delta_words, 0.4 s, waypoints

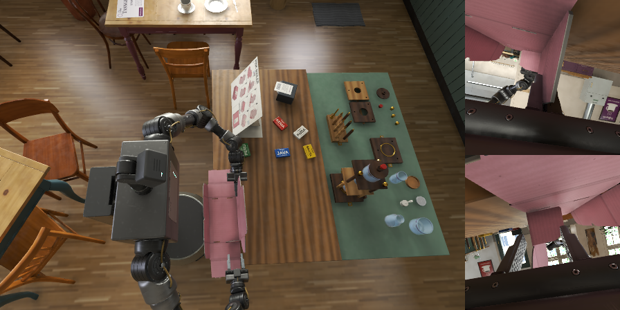R 74 1409 13, -6 39 92, -100 -1 -6, 56. L 87 1398 338, 5 32 -95, 100 1 5, 3. Base. Camera 2249, 4 92 38, 100 -4 0

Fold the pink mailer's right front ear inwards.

R left 82 up 2 near 40 tipnear 3 tipright 10 L right 1 down 4 tipright 1 close 3 B500500500
